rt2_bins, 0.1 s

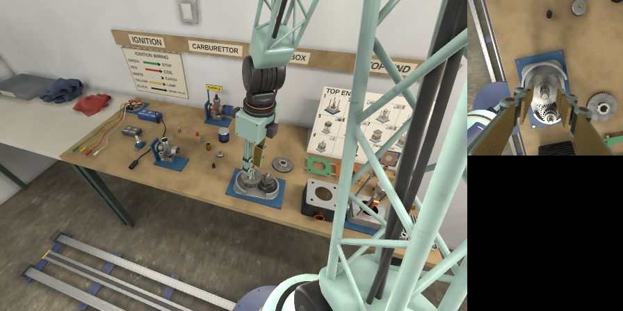R 500 -18 128, 1 0 -100, 59 -81 0, 47. Base. Camera 58 187 669, 67 -20 -71, -29 -96 0

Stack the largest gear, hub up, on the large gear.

0 131 120 137 128 128 128 187 128 128 128
